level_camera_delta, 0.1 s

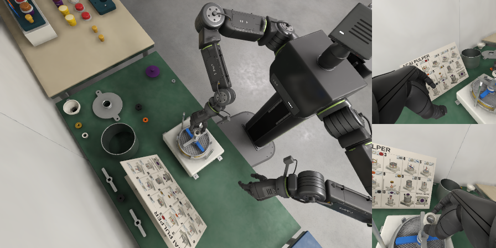R 112 852 292, 4 92 -40, -99 0 -11, 12, tips 13 22 105, 13 57 105, 5 37 55, -9 35 49, -18 35 44. L 269 742 83, -21 89 40, 88 0 47, 26, tips 13 -13 105, 13 -66 105, 5 -37 62, -8 -34 55, -18 -33 50. Base. Camera 1844, 7 93 36, 100 -7 0

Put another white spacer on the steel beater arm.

R501528500500500500488t500506499i501494498m500500500r500500500l500500500 L500500500500500500501t500500500m500500500r500500500l501500500 B500500500
